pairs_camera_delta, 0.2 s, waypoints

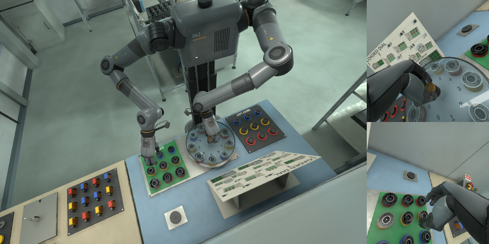R -138 172 879, 14 53 84, -20 84 -50, 44, tips 17 16 124, 26 77 125, 6 77 125, -13 40 66. L 142 83 937, 14 54 83, -40 -74 54, 24, tips 21 -25 124, 25 -67 125, 6 -64 124, -13 -42 57. Base. Camera 932, -14 -54 -83

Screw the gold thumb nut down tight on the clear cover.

R: position x=+0 y=+0 z=+0 grip=-1 thumb thumb_x=+0 thumb_y=-1 thumb_z=+0 index index_x=+0 index_y=+0 index_z=+0 middle middle_x=+0 middle_y=+0 middle_z=+0 ring ring_x=+0 ring_y=+0 ring_z=+0 | L: position x=-1 y=+1 z=+0 rotation rx=+0.0 ry=-0.1 rz=-0.1 grip=+5 thumb thumb_x=-1 thumb_y=+3 thumb_z=+0 index index_x=+0 index_y=-3 index_z=+0 middle middle_x=+0 middle_y=-4 middle_z=+0 ring ring_x=+0 ring_y=+0 ring_z=+0 | base forward=+0 left=+0 turn_left=+0.0
